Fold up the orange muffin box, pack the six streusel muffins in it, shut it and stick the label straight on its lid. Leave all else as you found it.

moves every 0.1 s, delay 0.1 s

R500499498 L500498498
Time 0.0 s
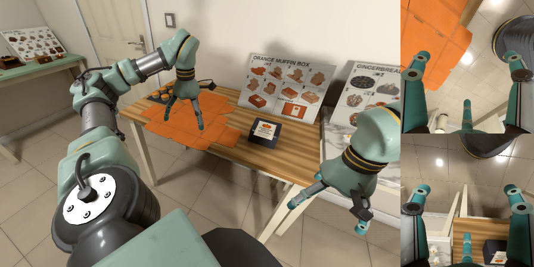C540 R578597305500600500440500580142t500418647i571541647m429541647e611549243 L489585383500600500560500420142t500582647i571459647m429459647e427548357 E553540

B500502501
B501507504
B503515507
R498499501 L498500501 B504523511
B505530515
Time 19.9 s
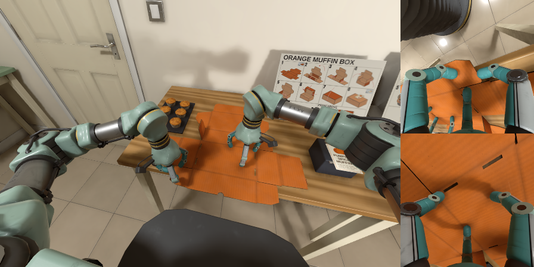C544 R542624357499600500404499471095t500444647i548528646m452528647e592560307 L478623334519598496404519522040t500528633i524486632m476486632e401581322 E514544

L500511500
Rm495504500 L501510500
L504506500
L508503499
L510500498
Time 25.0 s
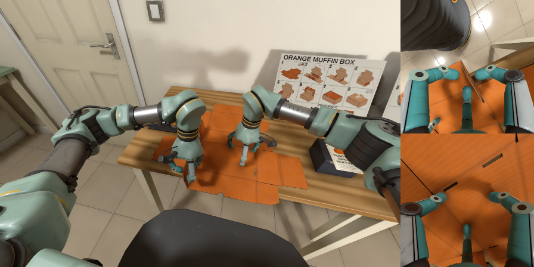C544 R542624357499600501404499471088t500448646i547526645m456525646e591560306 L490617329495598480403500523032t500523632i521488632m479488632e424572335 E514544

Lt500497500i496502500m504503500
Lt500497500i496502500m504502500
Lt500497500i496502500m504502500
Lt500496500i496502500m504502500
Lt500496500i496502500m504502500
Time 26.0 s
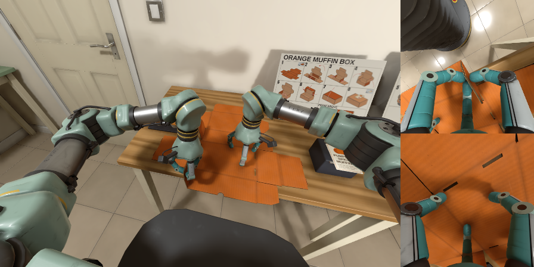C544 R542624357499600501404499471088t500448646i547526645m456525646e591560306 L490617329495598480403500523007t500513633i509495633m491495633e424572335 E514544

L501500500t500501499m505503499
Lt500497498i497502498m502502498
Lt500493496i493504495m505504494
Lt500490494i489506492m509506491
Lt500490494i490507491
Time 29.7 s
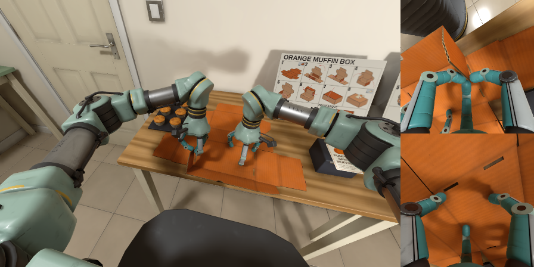C544 R542624357499600501404499472088t500448646i544527645m453524646e592560306 L496612351495598480403500523010t500515632i510493632m491493632e434562339 E514544

L514468486511513496500t500518507i521488508m478489508
L519472472513516495500t500512506
L519480464513515496500
L517488464512513496500e508502501
L513495466510511497500t500501500
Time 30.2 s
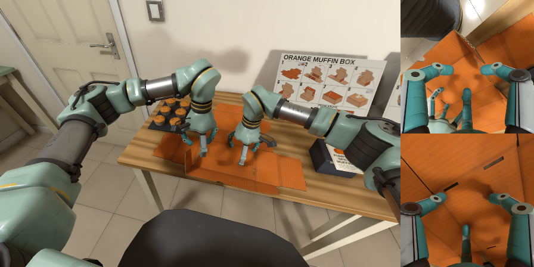C544 R542624357499600501404499472088t500448646i544527645m453524646e591560306 L501602345498600494407501538057t500536639i532481639m469482640e434557340 E514544

L512500466509511497500t500502500i501500500
L510506459511513498500t500501500m499500500
L508511452513516498500
L505515456514518499500e513499502
L503515466513519500500e512495502
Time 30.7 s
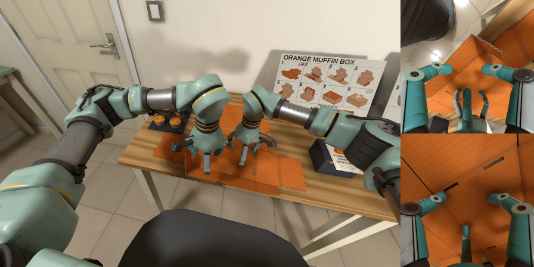C544 R542624357499600501404499472088t500448646i544527645m453524646e591560306 L506603329502599511416496555059t500537639i533481639m467481640e439560340 E514544

L502511480509515500500e508493501
Le505497500
hold
hold
hold
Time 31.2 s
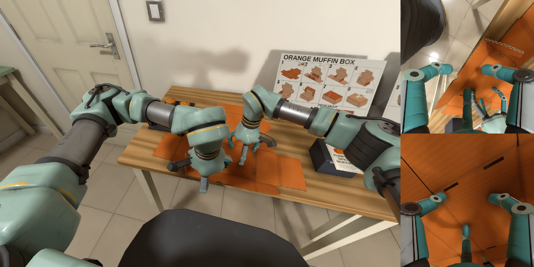C544 R542624357499600501404499472088t500448646i544527645m453524646e591560306 L506607322505598520426490566059t500537639i533481639m467481640e442557341 E514544

hold
L501512502500501500500t500509507i507496507m493496506
L502523506500502501500t500516507i513493507m487492506
L504528514
L506522522t500507502m493496502
L507506527
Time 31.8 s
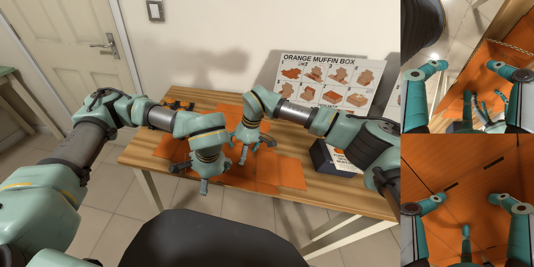C544 R542623357499600501404499472088t500448646i544527645m453524646e591559306 L507612324505598520427490567085t500551646i544475646m457475646e441561341 E514544

L507491530
L508481532498500500500
L509480534494500501500
L509488536490500502500
L509498537488500502500
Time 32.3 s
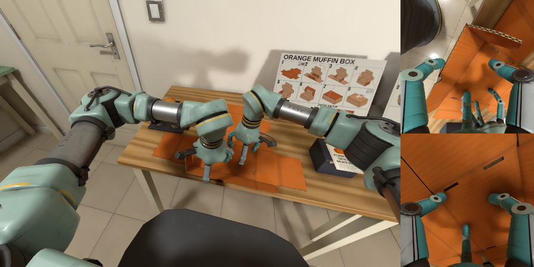C544 R542623357499600501404499472088t500448646i544527645m453524646e591560306 L510610336503599517427491568093t500553647i550471646m454473647e440558341 E514544

L507515530487500503500i495503501
L505528521488500503500i494503501
L503533510491500502500i493504501
L502533505i492504500
L501529501i492504500
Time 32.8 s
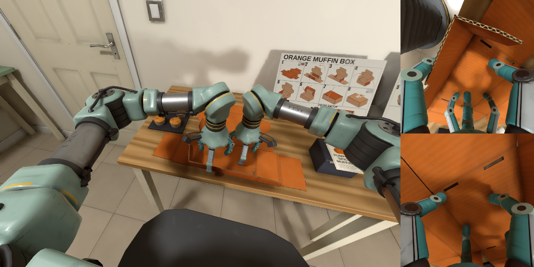C544 R542623357499600501404499472088t500448646i544527645m453524646e591560306 L512617345500600501427500569092t500553647i549472647m454473647e442563340 E514544

L501525501i493504500
L500522500i494503501
L500521501
L500516501i494503501
hold
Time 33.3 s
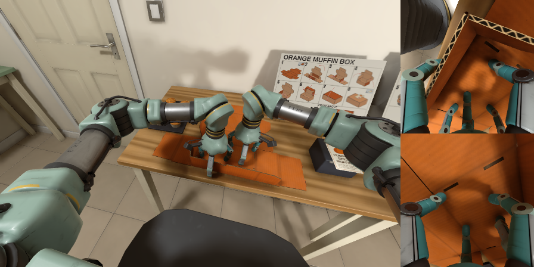C544 R542624358499600501404499472088t500448646i544527645m453524646e591560307 L512624346501600500427500569089t500553646i544474647m454473646e442567340 E514544

hold
Li498501500
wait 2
R502502497 Li499500501
R502491497t500498500 Li500500501m499501502
R502475497500500500500t500499500i504500501
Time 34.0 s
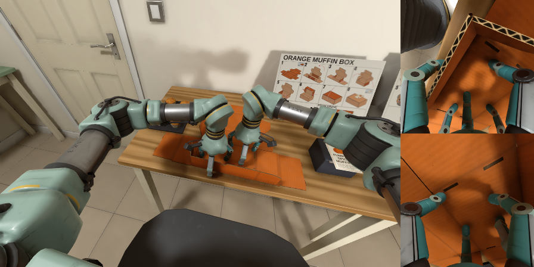C544 R542624358499600501404499472088t500447646i543527645m453524646e591560307 L512624346501600501427500569088t500553646i544475647m455473646e442567341 E514544

R503460497
R505450496 L499513500
R507452494 Li499500500m497501502
R506466495 Lt500501501
hold
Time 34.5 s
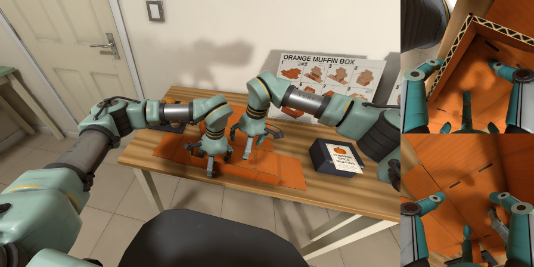C544 R544609356499600501404500472092t500446646i547527646m453527647e595549306 L512624346502600501427500569089t500553646i546474647m456473647e442567340 E514544

R502493499 Lm496501501
hold
Li498501500m495501501
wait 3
R500500502 Lm494501501
R500501502
